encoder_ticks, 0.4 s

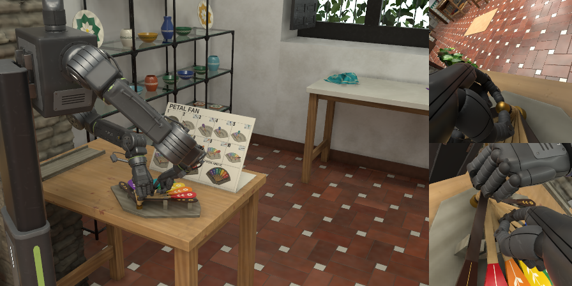R joints 37 42 -77 88 93 -61 -93, 343 -136 885, -1 1 -100, -56 83 1, 0, tips 27 66 79, 24 92 102, 4 34 54, -8 31 49, -19 32 45. L joints 22 14 -78 95 -136 54 147, 250 -111 889, 0 0 -100, 19 98 0, 4, tips 14 -26 92, 16 -49 92, 5 -38 62, -9 -35 55, -18 -33 49. Torso joints 930. Base. Camera -358 -1390 1639, 55 76 -36, 81 -58 2
2473,2526,1167,3049,3104,1351,991,0,27,66,79,24,92,102,4,34,54,-8,31,49,-19,32,45,2304,2211,1165,3129,501,2661,3720,4,14,-26,92,16,-49,92,5,-38,62,-9,-35,55,-18,-33,49,930,0,0,2048

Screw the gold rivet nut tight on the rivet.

2473,2525,1164,3050,3095,1355,995,0,28,65,80,24,89,103,4,34,54,-9,31,50,-18,32,45,2304,2211,1165,3128,501,2662,3720,8,14,-23,91,17,-53,92,5,-38,62,-9,-35,55,-18,-33,49,929,0,0,2048
